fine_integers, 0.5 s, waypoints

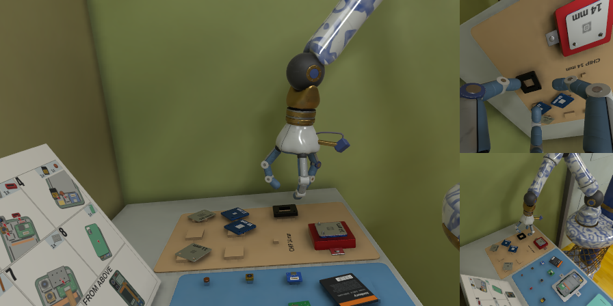R 473 -135 874, 17 -5 -98, 68 73 8, 57, tips 0 -36 139, 31 18 138, -31 18 139. Camera 442 579 1126, 22 -95 -21, -97 -20 -11
47308,-13520,87432,11018,27556,201,5661,0,-3623,13878,3140,1828,13841,-3147,1819,13852

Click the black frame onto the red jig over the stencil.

49721,-16607,83852,13744,28252,73,5726,0,-3646,13880,3204,1884,13858,-3201,1848,13864
